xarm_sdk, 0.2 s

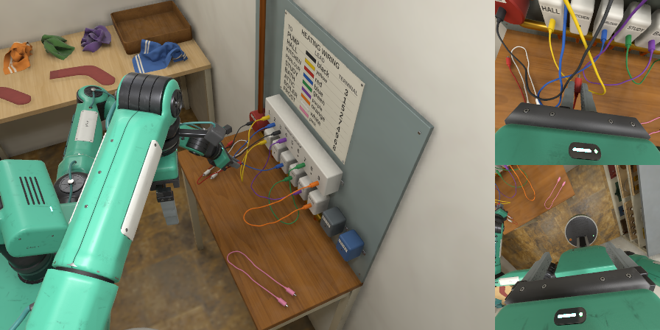R 349 6 1533, 0 0 -100, 0 -100 0, 110. L 527 549 984, 59 17 -79, 27 -96 -1, 14. Base. Camera 417 -467 2110, 10 66 -74, 99 -16 -1
right.set_servo_cartesian([348.9, 5.9, 1532.9, 179.9, 0.2, 0.0])
right.set_gripper_position(850)
left.set_servo_cartesian([526.7, 549.1, 984.4, -179.5, -37.8, 15.2])
left.set_gripper_position(104)
base.move(0.0, 0.0, 0.0)

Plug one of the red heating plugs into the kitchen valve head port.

right.set_servo_cartesian([348.2, 5.4, 1533.1, 180.0, 0.1, 0.0])
left.set_servo_cartesian([570.4, 563.6, 979.8, -179.8, -38.2, 15.4])
left.set_gripper_position(2)
